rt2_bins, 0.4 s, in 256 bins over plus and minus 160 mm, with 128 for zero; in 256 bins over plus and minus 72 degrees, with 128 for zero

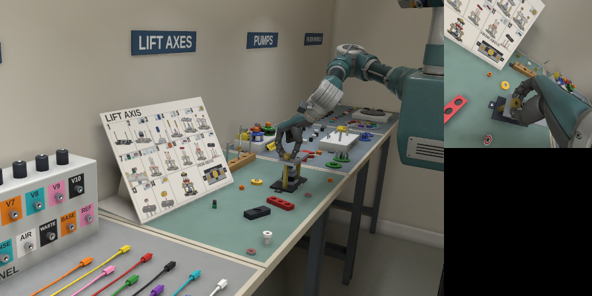R 433 -35 121, -1 0 -100, 98 -21 -1, 21, tips 15 29 124, 25 64 126, 6 65 126, -10 41 57, -22 41 52. Base. Camera -11 1234 504, 45 -85 -27, -87 -48 5

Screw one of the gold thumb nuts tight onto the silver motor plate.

0 127 128 130 128 128 182 220 129 133 127 127 124 127 128 125 127 128 127 134 129 126 134 128 128 128
